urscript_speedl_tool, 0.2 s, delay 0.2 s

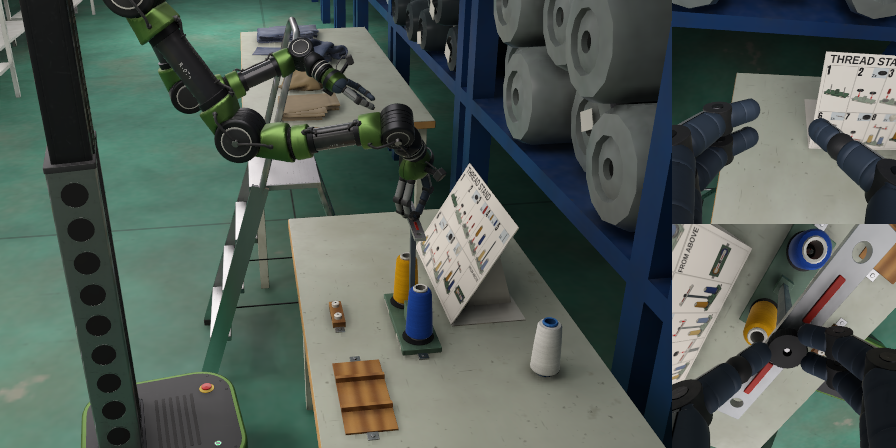R 169 748 1599, -1 100 0, -70 -1 -71, 20, tips 0 -18 145, 12 18 146, -12 19 146. L 81 638 2100, 82 57 4, 6 0 -100, 36, tips 0 27 146, 12 -26 146, -12 -26 147. Base. Camera 1802, -1 44 90, 100 2 0

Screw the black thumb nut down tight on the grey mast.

speedl(in_tool([0.004, -0.003, -0.002, 0.03, -0.01, 0.60]), a=5) # right
rq_move(245) # right
set_thumb([0.000, -0.006, 0.003]) # right
set_index([0.000, 0.005, 0.002]) # right
set_middle([0.000, 0.000, 0.000]) # right
speedl(in_tool([0.000, -0.002, 0.001, 0.00, 0.00, 0.00]), a=5) # left
rq_move(183) # left
set_thumb([0.000, 0.000, 0.000]) # left
set_index([0.000, 0.000, 0.000]) # left
set_middle([0.000, 0.000, 0.000]) # left
set_base([0.000, 0.000, 0.00])
